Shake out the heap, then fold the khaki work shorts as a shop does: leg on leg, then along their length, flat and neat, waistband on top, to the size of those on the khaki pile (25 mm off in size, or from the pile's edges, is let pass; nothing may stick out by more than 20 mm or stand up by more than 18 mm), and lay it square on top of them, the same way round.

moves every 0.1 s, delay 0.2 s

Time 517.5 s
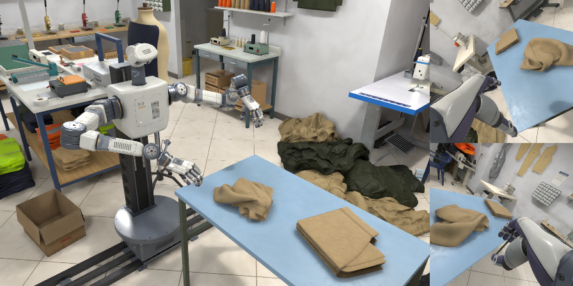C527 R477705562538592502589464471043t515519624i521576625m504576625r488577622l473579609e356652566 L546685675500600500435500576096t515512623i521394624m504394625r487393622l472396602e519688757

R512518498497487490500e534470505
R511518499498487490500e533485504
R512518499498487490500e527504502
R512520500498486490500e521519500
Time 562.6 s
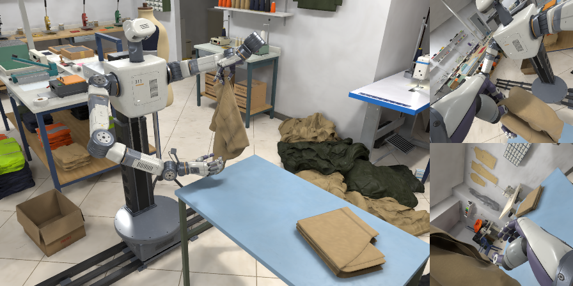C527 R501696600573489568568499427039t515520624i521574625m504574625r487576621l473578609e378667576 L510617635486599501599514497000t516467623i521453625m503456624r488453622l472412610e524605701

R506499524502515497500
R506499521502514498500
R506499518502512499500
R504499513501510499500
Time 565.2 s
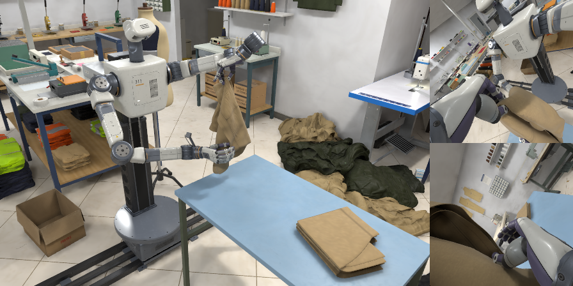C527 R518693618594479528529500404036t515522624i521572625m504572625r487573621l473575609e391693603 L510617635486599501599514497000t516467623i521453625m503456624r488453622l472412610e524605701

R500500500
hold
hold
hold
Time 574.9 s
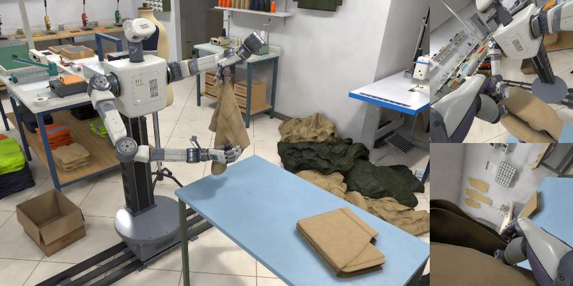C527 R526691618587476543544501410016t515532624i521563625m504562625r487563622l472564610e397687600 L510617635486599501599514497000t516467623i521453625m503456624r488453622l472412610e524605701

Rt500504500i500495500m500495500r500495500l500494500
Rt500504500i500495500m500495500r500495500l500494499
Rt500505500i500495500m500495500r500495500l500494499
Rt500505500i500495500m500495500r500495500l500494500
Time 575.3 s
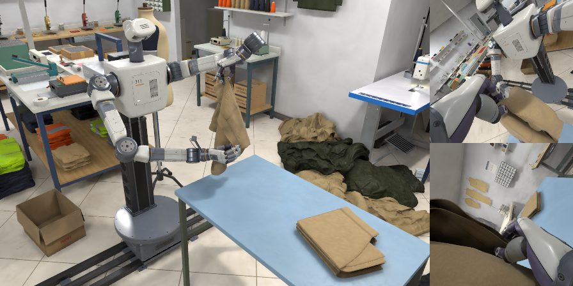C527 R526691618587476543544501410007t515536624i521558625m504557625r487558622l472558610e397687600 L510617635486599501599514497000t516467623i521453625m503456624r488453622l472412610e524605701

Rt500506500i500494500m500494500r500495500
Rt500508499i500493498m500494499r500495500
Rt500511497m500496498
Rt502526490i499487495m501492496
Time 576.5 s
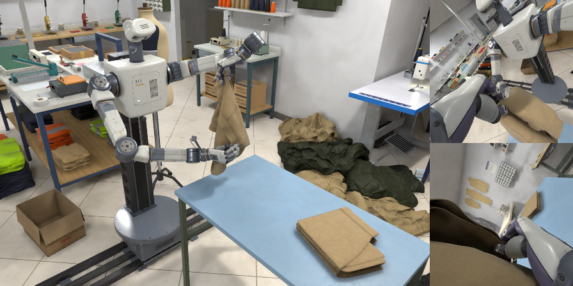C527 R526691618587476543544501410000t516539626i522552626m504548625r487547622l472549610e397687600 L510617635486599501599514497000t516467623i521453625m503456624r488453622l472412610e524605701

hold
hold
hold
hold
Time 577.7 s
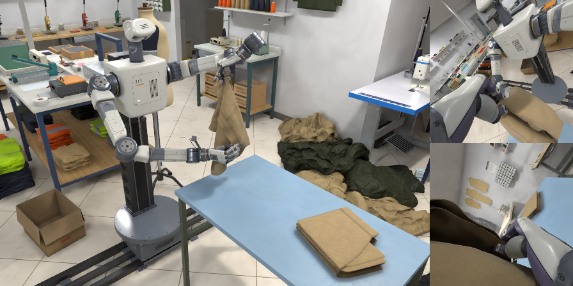C527 R526691618587476543544501410000t516539626i522553626m504548625r487547622l472549610e397687600 L510617635486599501599514497000t516467623i521453625m503456624r488453622l472412610e524605701

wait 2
R500499501e496510509
Re491520519
Re489527527
Re491525529
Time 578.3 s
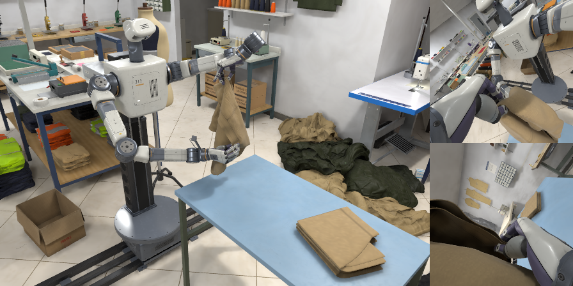C527 R526691618587476543544500410000t516539626i522553626m504548625r487547622l472549610e397688601 L510617635486599501599514497000t516467623i521453625m503456624r488453622l472412610e524605701

Re493523531
Re495520532
Re497517531
Re498514529
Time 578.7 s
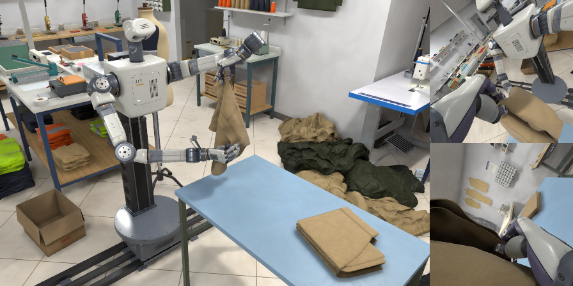C527 R526691618587476543544500410000t516539626i522553626m504548625r487547622l472549610e393698611 L510616635486599501599514497000t516467623i521453625m503456624r488453622l472412610e524605701

Re500511527
R500500500e501509524
Re501507520
Re501505518
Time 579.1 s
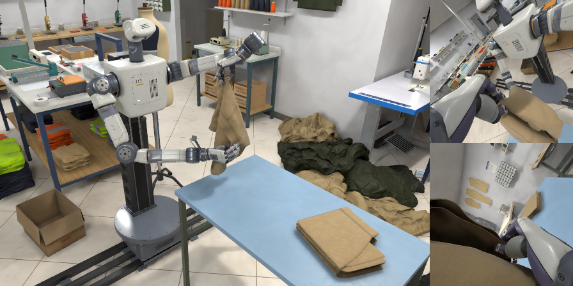C527 R526691618587476543544500410000t516539626i522553626m504548625r487547622l472549610e392703623 L510616635486599501599514497000t516467623i521453625m503456624r488453622l472412610e524605701

Re502504516
Re502503514
R499500499e501503511
R497496496499499502500e498503506
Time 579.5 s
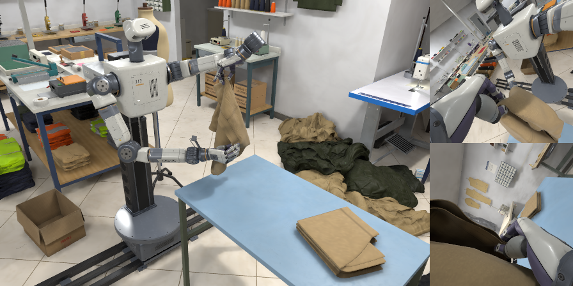C527 R526691618587476543544501410000t516539626i522553626m504548625r487547622l472549610e393705630 L510616635486599501599514497000t516467623i521453625m503456624r488453622l472412610e524605701

R493492492498499504500e493503501 L501500500
R488486487497499506500 L502500500500499500500
R484483483496499507500 L502501500
R480477478494499509500e485502486 L503501501500498500500
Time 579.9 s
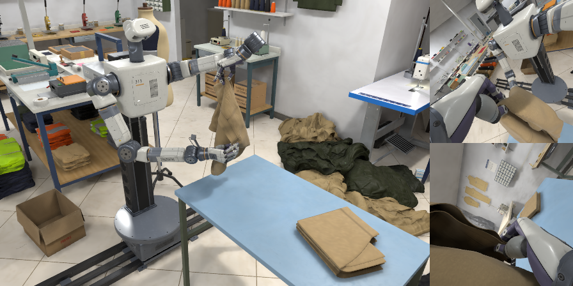C527 R524690616587479544545501411000t516539626i522553626m504548625r487547622l472549610e392707632 L510617635486599500599514497000t516467623i521453625m503456624r488453622l472412610e524605701

R478473475493498511500 L504501501500498500500
R476470472493498513500 L505501501500498500500
R476469474493498513500 L504502500500498499500
R476469475493498514500 L504502500500498499500
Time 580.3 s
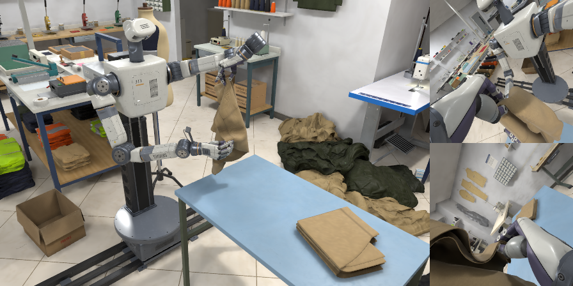C527 R517681607588494546547500411000t516539626i522553626m504548625r487547622l472549610e387707628 L511617635485599500599515499000t516467623i521453625m503456624r488453622l472412610e525606702

R478468477492498514500 L504502501500498500500
R480467479492497514500 L505502501500498500500
R482467482492497514500e496473454 L505503501500498500500
R483468485492498514500e496468452 L505503501500498500500
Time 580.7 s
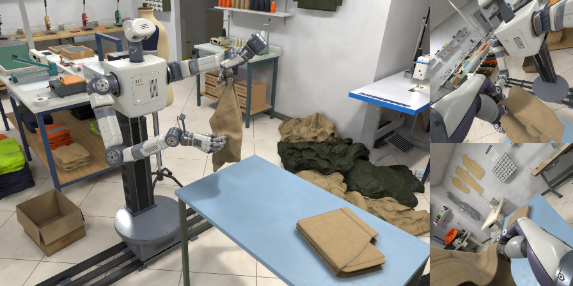C527 R508670598587514548549500413000t516539626i522553626m504548625r487547622l472549610e383704615 L513618635486599500599514502000t516467623i521453625m503456624r488453622l472412610e525606702

R484468487492499514500e499466455 L505502501500498500500
R485468488492500514500e503465461 L505502502500498500500
R485467488492500514500 L505502502500498500500
R485468489492500514500 L504503502500498500500
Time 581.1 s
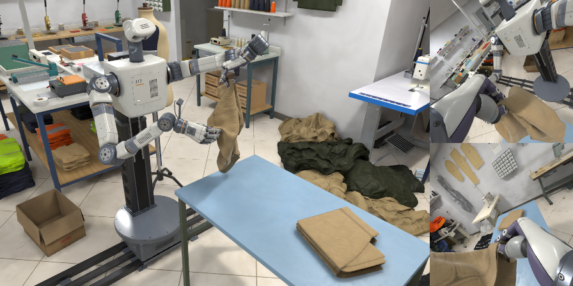C527 R501659592581535547550500414000t516539626i522553626m504548625r487547622l472549610e382693598 L515620635486599499599514505000t516467623i521453625m503456624r488453622l472412610e526607703

R485468490492500514500 L504503501
R486468491492500514500 L504502501500498499500
R486467491492499514500 L505502501
R487467492492499514500e514458481 L505503501500498500500
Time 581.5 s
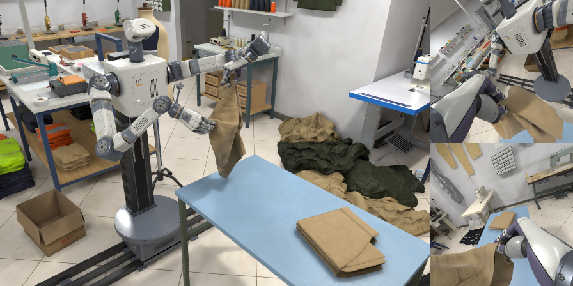C527 R495648588573554542550500413000t516539626i522553626m504548625r487547622l472549610e384679586 L517621636486599499599514507000t516467623i521453625m503456624r488453622l472412610e526608704

R487467493492500514500e515458484 L505503501
R488468495492500514500e515457487 L505503501500498500500
R489468496491500515500e515455489 L505503502
R490467497491500515500e515456492 L504503502500498500500
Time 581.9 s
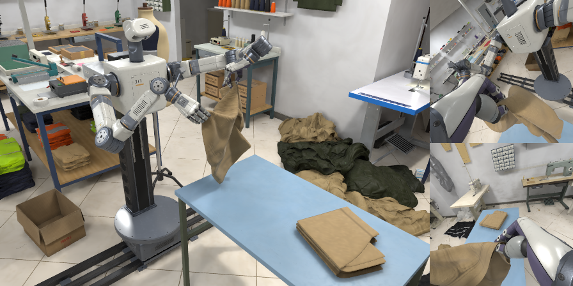C527 R490636584562570536550500413000t517539626i522553626m504548625r487547622l472549610e389664578 L519622636486599499599514509000t516467623i521453625m503456624r488453622l472412610e526609705

R491467499492500514500e514454494 L504504502500498500500
R491467500492500514500e511449495 L504504502500498500500
R492469501492500514500e505445495 L504504502500498500500
R493472502493500512500e503449497 L504503501
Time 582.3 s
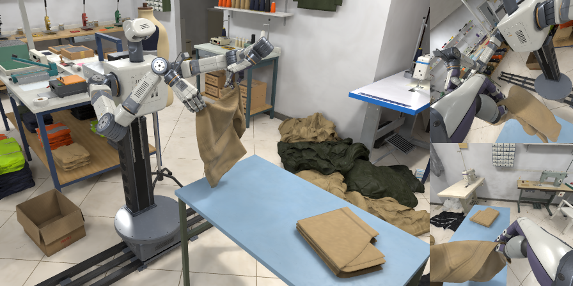C527 R486625583547584527550500413000t517539626i522553626m504548625r487547622l472549610e394647574 L520624637486599498598514512000t516467623i521453625m503456624r488453622l472412610e527609706

R495476503494500510500e501455500 L504502501
R496481503496500507500e500465501 L503501501500499500500
R498487502497500505500e498475501
R499492501498500503500
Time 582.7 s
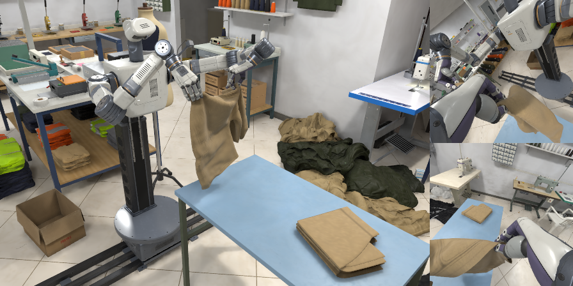C527 R483615584533592519550500413000t517540626i523553626m504548625r487547622l472549610e396627573 L522625637486599498598514513000t516467623i521453625m503456624r488453622l472412610e527610707

L500500500
L500500500
hold
hold
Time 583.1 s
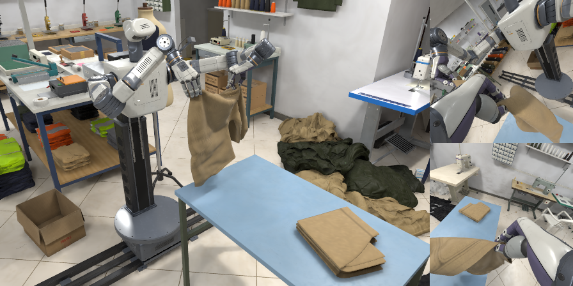C527 R482612584530594517550500413000t517540626i523553626m504548625r487547622l472549610e396620574 L522625638486599498598515514000t516467623i521453625m503456624r488453622l472412610e527610707

hold
hold
hold
hold
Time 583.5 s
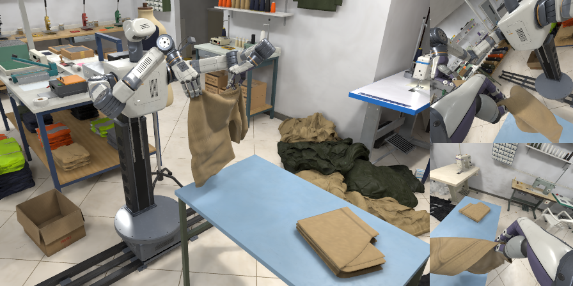C527 R482612584530594517550500413000t517540626i523553626m504548625r487547622l472549610e396621574 L522625637486599498598515514000t516467623i521453625m503456624r488453622l472412610e527610707

hold
hold
hold
hold
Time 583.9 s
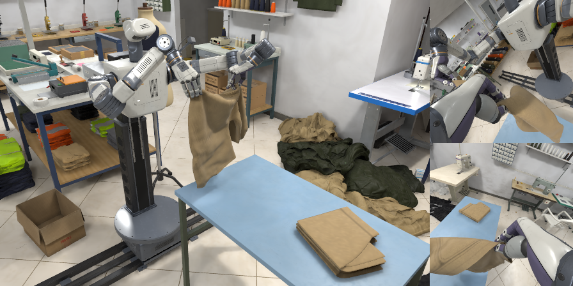C527 R482612584530594517550500413000t517540626i523553626m504548625r487547622l472549610e396621574 L522625637486599498598515514000t516467623i521453625m503456624r488453622l472412610e527610707

hold
hold
hold
hold
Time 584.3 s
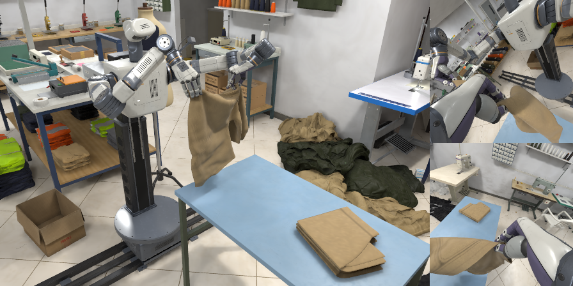C527 R482612584530594517550500413000t517540626i523553626m504548625r487547622l472549610e396621574 L522625637486599498598515514000t516467623i521453625m503456624r488453622l472412610e527610707

hold
hold
hold
hold
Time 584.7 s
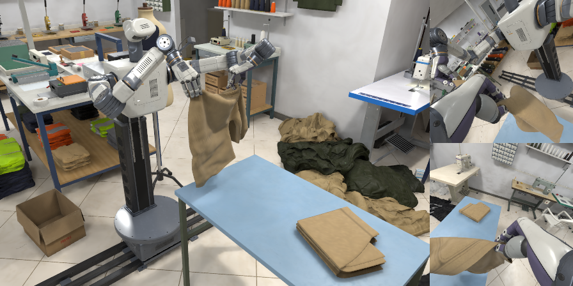C527 R482612584530594517550500413000t517540626i523553626m504548625r487547622l472549610e396621574 L522625637486599498598515514000t516467623i521453625m503456624r488453622l472412610e527610707

hold
hold
hold
hold
hold
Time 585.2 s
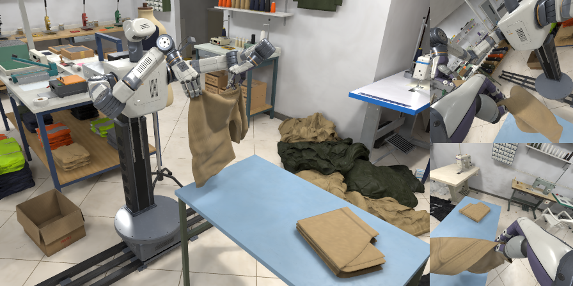C527 R482612584530594517550500413000t517540626i523553626m504548625r487547622l472549610e396621574 L522625637486599498598515514000t516467623i521453625m503456624r488453622l472412610e527610707

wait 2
R499498500 L500498500
R499493500e500494500 L500493500e500491501
R499485500e500486500 L500485500e500484501
R500477500e500477500 L499477501e500476501
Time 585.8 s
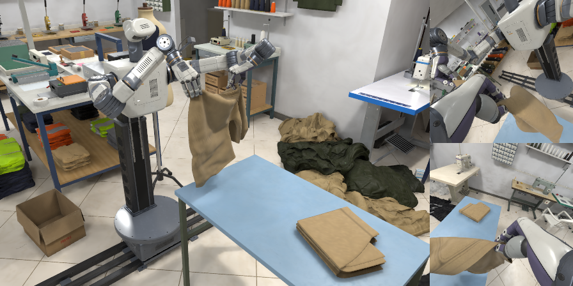C527 R482612584530594517550500413000t517540626i523553626m504548625r487547622l472549610e396621574 L522625637486599498598515514000t516467623i521453625m503456624r488453622l472412610e527610707

R499471501e500473501 L499471501e499474499
R500469500e501471501 L499469501e499473498
R500472501e501474501 L500472500e499475499
R500476500e500476500 L500476500e500476500
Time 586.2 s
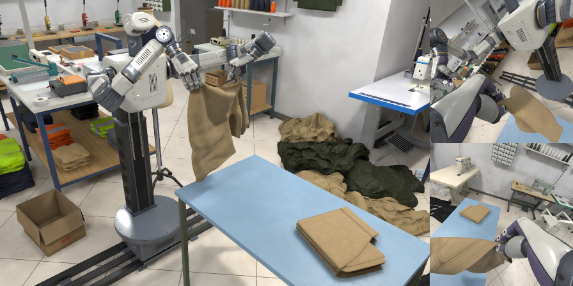C527 R482603584530594517550500413000t517540626i523553626m504548625r487547622l472549610e396613574 L522616638486599498598514514000t516467623i521453625m503456624r488453622l472412610e527603707

R500476500e500476500 L500476500e500476500
R499475500e499475500 L500475500e500475500
R499475500e500475500 L500475500e500475500
R499475501e499475500 L500475500e500475500
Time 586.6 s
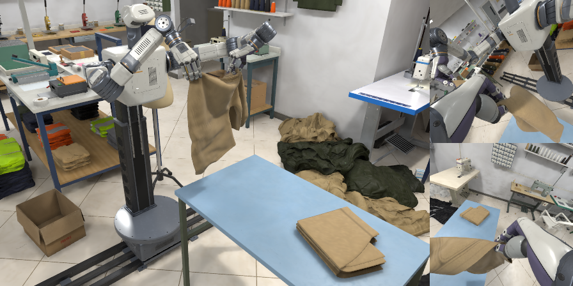C527 R482594584530594517550500413000t517540626i523553626m504548625r487547622l472549610e396603574 L522606637486599498598515514000t516467623i521453625m503456624r488453622l472412610e527593707

R500475500e500475500 L500475500e500475500
R500478500e499477499 L500478500e501476502
R500484500e499483499 L500484500e501480503
hold
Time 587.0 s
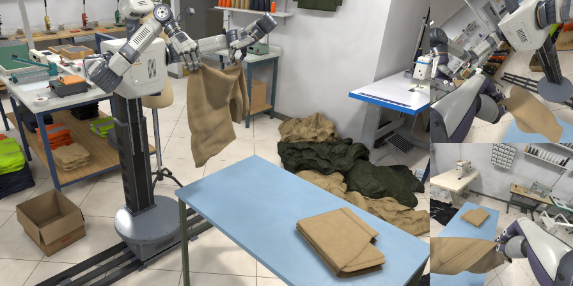C527 R482584584530594517550500413000t517540626i523553626m504548625r487547622l472549610e396594574 L522597637486599498598515514000t516467623i521453625m503456624r488453622l472412610e527584707

R500498500 L500498501
hold
hold
hold
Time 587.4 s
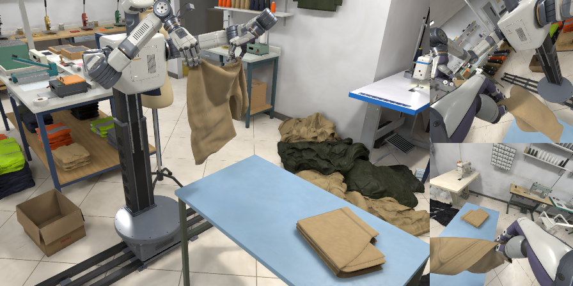C527 R482582584530594517550500413000t517540626i523553626m504548625r487547622l472549610e396590574 L522594638486599498598514514000t516467623i521453625m503456624r488453622l472412610e527579708

hold
hold
hold
hold
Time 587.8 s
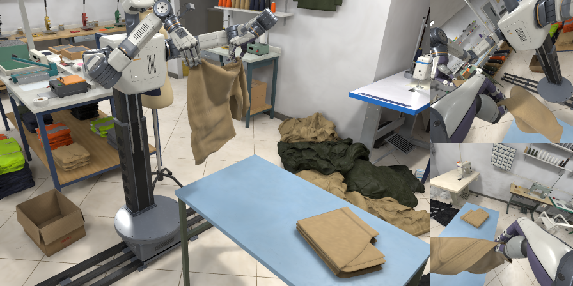C527 R482581584530594517550500413000t517540626i523553626m504548625r487547622l472549610e396590574 L522594638486599498598515514000t516467623i521453625m503456624r488453622l472412610e527579708

B500502500
B500510500
B500524500
B500538500
